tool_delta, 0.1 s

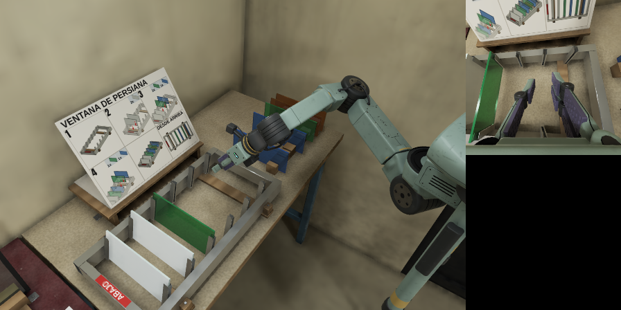R -25 720 758, -57 78 26, 58 16 80, 30. Camera 890, 1 67 75, 100 -2 0

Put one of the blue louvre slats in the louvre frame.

R502554493497499498500
